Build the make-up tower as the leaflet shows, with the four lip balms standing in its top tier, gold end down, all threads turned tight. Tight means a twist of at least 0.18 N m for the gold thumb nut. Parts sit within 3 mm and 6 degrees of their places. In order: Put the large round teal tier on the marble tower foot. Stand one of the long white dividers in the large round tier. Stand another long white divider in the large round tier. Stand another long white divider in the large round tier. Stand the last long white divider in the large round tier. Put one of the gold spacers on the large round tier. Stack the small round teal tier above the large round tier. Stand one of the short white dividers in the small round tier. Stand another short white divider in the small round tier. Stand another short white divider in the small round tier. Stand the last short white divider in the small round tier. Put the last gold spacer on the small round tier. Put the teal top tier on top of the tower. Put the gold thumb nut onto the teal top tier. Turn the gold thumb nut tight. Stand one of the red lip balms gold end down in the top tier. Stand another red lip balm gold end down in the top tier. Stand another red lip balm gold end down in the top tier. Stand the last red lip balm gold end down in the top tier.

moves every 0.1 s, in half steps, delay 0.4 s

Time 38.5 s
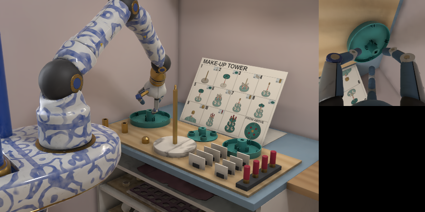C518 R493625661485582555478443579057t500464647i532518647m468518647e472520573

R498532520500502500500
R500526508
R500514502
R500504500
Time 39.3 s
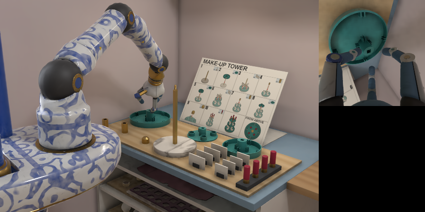C518 R492629672486582555479443580057t500464647i532518647m468518647e469529580

R500526500502500500500
R500536498
R498538498
R500534498
R500528500
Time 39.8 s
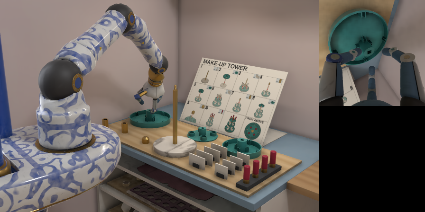C518 R492631672486582555479443579057t500464647i532518647m468518647e469530580

R500514500
hold
hold
R500500500t500503500i498499500m502499500
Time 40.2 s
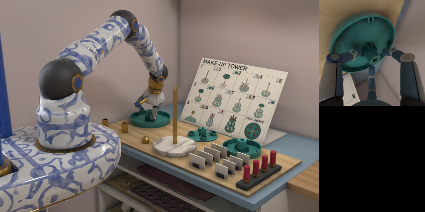C518 R492638672486582556479442579057t500464647i532518647m468518647e471535581

Rt500508500i493496500m507496500
Rt500512500i490494500m510494500
Rt500511500i490494500m510494500
Rt500504499i495497498m505497498
Rt500511495i486492493m515492493
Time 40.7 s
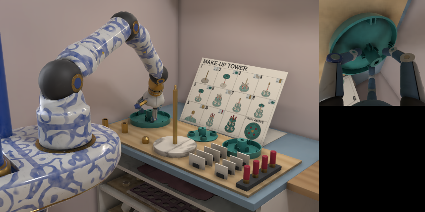C518 R491639672486582556479442579055t500465647i531518647m469518647e472536581

Rt500517491i476487486m524486486
Rt500522488i469484481m531483480
R500496498t500520490
R500482496m531485481
